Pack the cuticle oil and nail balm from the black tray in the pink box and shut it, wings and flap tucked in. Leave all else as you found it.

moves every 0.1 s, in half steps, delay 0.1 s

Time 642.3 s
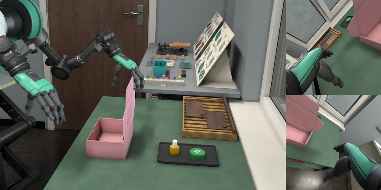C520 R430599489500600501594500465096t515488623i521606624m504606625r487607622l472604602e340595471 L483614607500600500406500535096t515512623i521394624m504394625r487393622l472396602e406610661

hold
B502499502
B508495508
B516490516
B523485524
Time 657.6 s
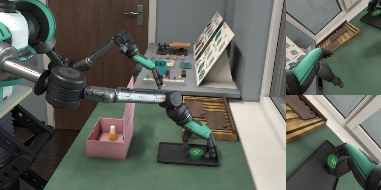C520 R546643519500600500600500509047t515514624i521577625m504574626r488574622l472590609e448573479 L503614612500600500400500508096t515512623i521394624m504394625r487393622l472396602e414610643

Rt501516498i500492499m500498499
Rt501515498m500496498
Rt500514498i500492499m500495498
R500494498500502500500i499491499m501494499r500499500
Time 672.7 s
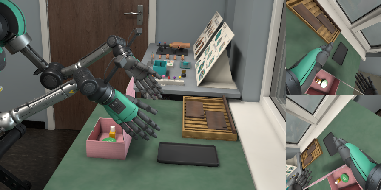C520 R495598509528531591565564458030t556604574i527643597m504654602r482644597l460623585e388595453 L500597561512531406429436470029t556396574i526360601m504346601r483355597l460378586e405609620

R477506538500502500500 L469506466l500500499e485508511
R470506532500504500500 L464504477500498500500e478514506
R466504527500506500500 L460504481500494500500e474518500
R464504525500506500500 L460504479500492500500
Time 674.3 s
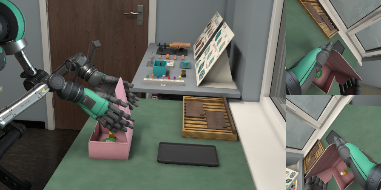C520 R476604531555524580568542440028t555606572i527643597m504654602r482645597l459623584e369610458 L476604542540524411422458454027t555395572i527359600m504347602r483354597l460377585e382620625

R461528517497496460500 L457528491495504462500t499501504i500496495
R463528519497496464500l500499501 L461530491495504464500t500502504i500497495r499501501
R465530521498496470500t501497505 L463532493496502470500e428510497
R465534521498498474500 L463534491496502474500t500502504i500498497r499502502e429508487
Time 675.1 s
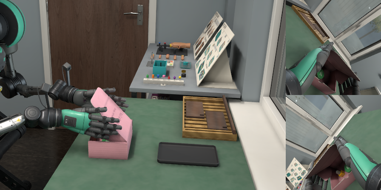C520 R464612532560506580578515440029t555605573i527643597m504654602r483646597l460623585e344617466 L464612543545506411412486455028t554396574i526358600m504347602r484353595l460378586e357623627

Rt501496505 Lt501502503i501498497
Rt500497505 Li500497496r497504505
R491512513486484501500r500498501l500498502 L487516493512516501500t501502503
R474532504466464502500l500497502 L472538504532536502500i500497495r496505505
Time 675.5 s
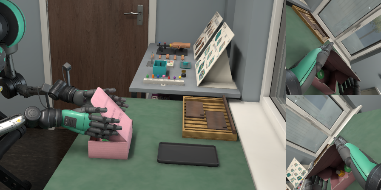C520 R464612532559506580579515440029t554604574i527643597m504654602r482645597l460623586e344617466 L464612543544506410411487456029t556396575i527359600m504347602r484353595l460378586e357623626

R468542498444452506500t501497505r500498502 L469548510552548502500t500502503i500497495r496506507
R472542496428450509500r500498503l500501498 L473548512568550499500t501502503i500497494r496507508l500500501
R475548494420458504500t505495505r500500501 L477550510577544490500t501502503i500496493l500499499
R478556496417468490500t504497503 L478558506579532478500i500496495r501507507
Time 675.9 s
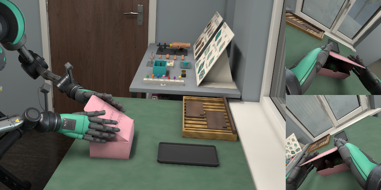C520 R457622529532542585594498466030t552604578i527643597m504654602r482644598l461621586e356597441 L457622548516543411401501483030t554397577i527357598m505347602r479355597l460377586e375608653

R478560506422480480500t506497501r500501499 L478564498570522469500i500498497e536484499
R483560517432490475500t508496501 L481564485561512463500t505502500i500498497r502498498l500501501e514516477
R496536504449494482500t506499498 L498536496549508478500t502500499r503499499l499498497e531500484
R496490494476488498500r504498502 L507488508533518512500t503500498i501498498r503500500e565450511
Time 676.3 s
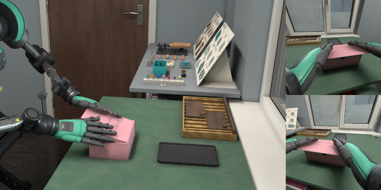C520 R453636528532574559595472484033t556601579i527643597m505654602r478647595l460622585e361592438 L454636549521575437404527501032t555398577i526357597m505345601r479355597l461380589e383602657

R495456490491484511500t500501498r505498503 L513454513525524534500t501499498r504500501e584418522
R493442490497482518500t499502498r505498503 L511442513521528541500t499499498i501498497r505501501
R487434493500478524500t498502497r506498503 L513448513521534537500i500500499m499502502r505500501
R482426495500472528500t498502497 L517456513520538531500i500501501m499503503r506500500e555452490
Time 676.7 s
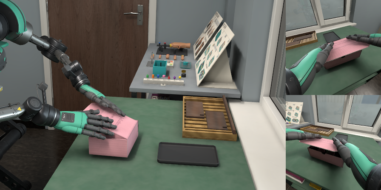C520 R451627526519580557598480494031t558602576i527643597m505654602r476646596l460622585e365583434 L456628553494586450402504519032t556396575i527355595m505344599r478356598l460380588e397589659

R482422497500470530500t498502498r508497504 L519460511520540527500i500502502m499504504e546480475
R480420501502468532500r509497504 L520466505518544523500e545494463
R475416516503462536500r511497505e532474504 L527492488505544510500m500504505r508498499
R468410530503454542500t500500501r513496505e553500518 L534522471490544499500r511497498
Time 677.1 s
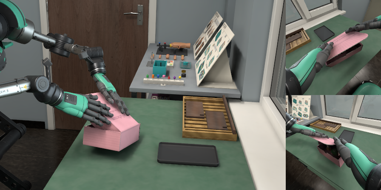C520 R447611524490581558599504511029t556604574i527643597m505654602r472646595l460622585e369569430 L460621556468589467411484542032t555396574i527355595m503343597r473358600l460380588e407583655

R463408541505448546500r517495507 L535536461483544493500m502505506r515496498
R465416547506440556500r516495507 L541544457481548489500i500501502m502505506r516498499
R473422548507436566500r503500500 L555550462479548490500r507499498
R481442538506452552500r496502498 L544536473483536491500m500499500r504500500
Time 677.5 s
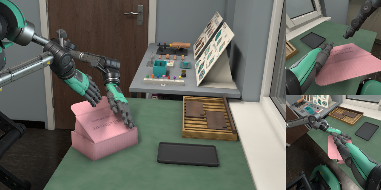C520 R438593532443567548582537544030t556604574i527643597m505654602r488642600l460622585e383569436 L469630549462587467427494569029t555396574i527356597m505348603r488354597l460379588e412587645

R491470517504476522500r494502497 L519514489r498499498
Rr496502498 Lm500499498r493499498l500498496
R496496498500500500500
Lr496499499
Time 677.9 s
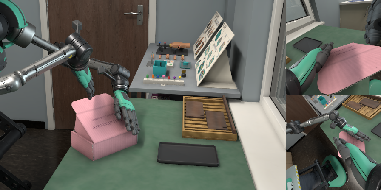C520 R435587535426555539566548557030t556604574i527643597m505654602r483645597l460622585e395570444 L472633546461586467436500576030t555396574i527357597m505347602r484356599l460379588e415590637

Lr498498497
hold
Ll500501500
R500498498 L500500502r499499498l500498497
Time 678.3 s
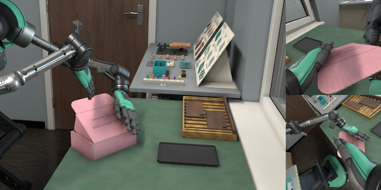C520 R435588535426555539566549557030t556604574i527643597m505654602r483645598l460622585e395570444 L473633546461586467435500576030t555396574i527357597m505347602r483357600l460379588e415590637

hold
Lr499498497
L500500500
Lr499497496
R486496503 Lr499497495
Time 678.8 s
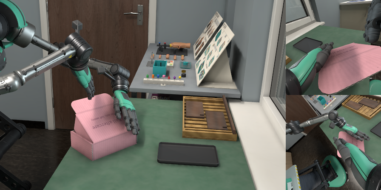C520 R436587535426555539566549557030t556604574i527643597m505654602r483645598l460622585e395570444 L473633546461586467436500576030t555396574i527357597m505347602r483357601l461379588e415590637

R445492510500498500500 Lr499497495
R409492519 Lr499497494
R394500526 Lr499497494
R402520529500506502500 Lr499496493
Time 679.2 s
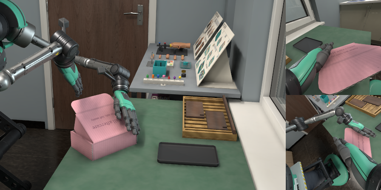C520 R419586538426556538566548557030t556604574i527643597m505654602r483645598l460622585e389570439 L473633546461586467435500576030t555396574i527357597m505347602r482356599l461379588e415590637

R428554531500514502500e458506475 Lr500497496
R458584531502520502500 Lr500498498
R486600527502526504500 Lt502500500
R506604522502530504500 Lr500498497
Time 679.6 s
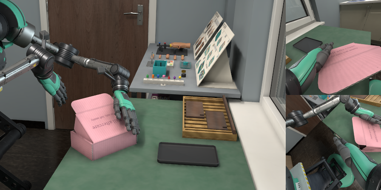C520 R409599545430554547571549550030t556604574i527643597m505654602r483645598l460622585e383572436 L473633546461586467435500576030t555396574i527357597m505347602r482355597l461379588e415590637

R523604518500536502500 Lt500499500
R535598511500540502500 Lr500501500
R544582505502540502500 Lt499500500r500502502
R546562497502534502500 Lt499500500
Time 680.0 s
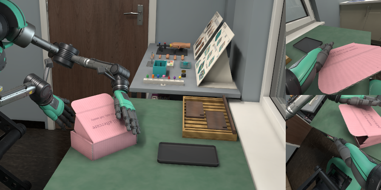C520 R416622549446551567582551528030t556604574i527643597m505654602r483645598l460622585e377581437 L473633546461586467435500576029t556396574i527357597m505347602r482355597l461379588e415590637

R539532485 L500498502
R528510476498504500500 L503498508
R518500469498492500500 L503500516l500501501
R513500463500484500500 L504500522l499498497
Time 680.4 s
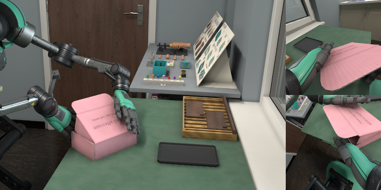C520 R422627544448551569582552524030t556604574i527643597m505654602r483645598l460622585e376581436 L473633548461586467435500576030t556396574i527357597m505347602r482355598l461380589e415590638

R515498457500478498500e502484494 L504500526t499500500
R518498451500476500500e506484496 L502500530t500499500
R520498448500474500500 L500500530
R524498450500474500500 L498500528
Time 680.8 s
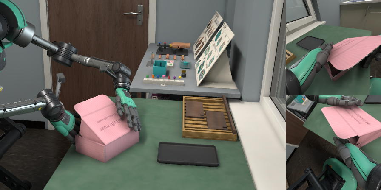C520 R425627535439551561578551536030t556604574i527643597m505654602r483645598l460622585e376578436 L474633553461586467435500576029t555396574i527357597m505347602r482355597l460379588e414590641

R528498450500474500500 L496500528
R531498452500474500500 L492500529
R529498458500476500500 L492500525
R528498466500480500500 L491500519
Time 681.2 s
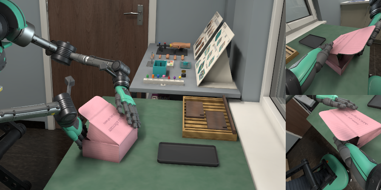C520 R431627523427551546569551551030t556604574i527643597m505654602r483645598l460622585e381579438 L473633560461586467435500576029t555396574i527357597m505347601r482355597l460379588e411590646

R522498474500486500500r500501499 L493500515m500501502
R517498483500490500500 L495500510m500501502
R507500491r499501498
R502500498r499499500l500499501
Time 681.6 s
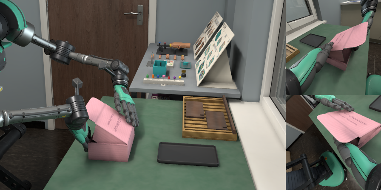C520 R435627519424550541564551557030t556604574i527643597m505654602r483646597l460622585e384579440 L472633562461586467435500576030t555396574i527357597m504346601r482355597l460379588e409589647

Rr500501499l500501500
Rr501500500
Rr500499501
Rr500499501
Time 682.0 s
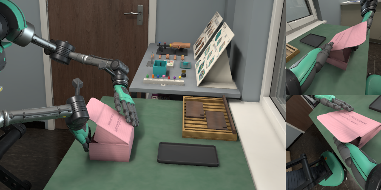C520 R435627519424551541564551557030t556604574i527643597m505654602r483645597l460623585e384580440 L472633562461586467435500576030t555396574i527357597m504346601r482355597l460379588e409589647

R498498500 L496500498
Lm500502502
L498500500m500502502
hold
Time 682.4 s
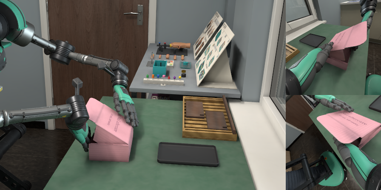C520 R434626519424551541564551557030t556604574i527643597m505654602r482645597l460623585e384579440 L471633562461586467435500576029t555396574i527357597m504347602r482355597l460379588e409589648

hold
R472482506 L506492500m500501502
R447460510 L512484497
R447444514498498498500 L509486487m500500501
R459432517 L504494476m500499499
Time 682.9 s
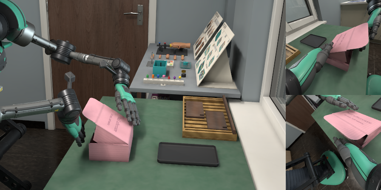C520 R427621520424551540565551557030t556604574i527643597m505654602r482645597l460623585e381577437 L473631562461586467435500576029t555396574i527357597m504347603r482355597l460379588e410589647

R473424518500498498500 L504498470500498500500m500499498
R485420515 L504500468m500500499
R495418516502498498500e514474497 L501500466500498498500
R503418516500498498500 L501500466500496498500m500501500
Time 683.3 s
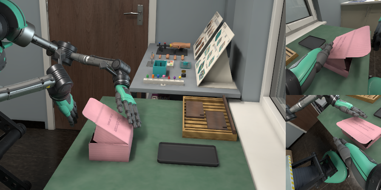C520 R423604524425553539565550557030t556604574i527643597m505654602r482645597l460623585e379572434 L474631555461586467435500576028t555396574i527357597m504349605r482355597l460379588e412589643

R517422517500498498500 L501500466m500501500l500501501e511498485
R533430516500498498500 L501500466m500496495l500498497
R553452514500498498500 L502500468500498498500
R563478513502498498500 L502502470
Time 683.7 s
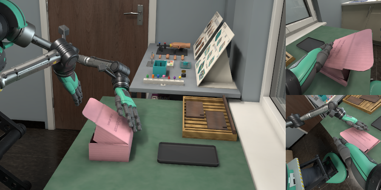C520 R430588527425555538565549558030t556604574i527643597m505654602r482645597l460623585e388568438 L474631547463586466433501575027t555396574i527357597m504350607r482355597l461380589e415590638

R541506509 L499508482500498496500
R512530503 L491516493499498492500
R492548501 L486522501499500488500m500501500
R482558501 L486520501499500488500m500497496
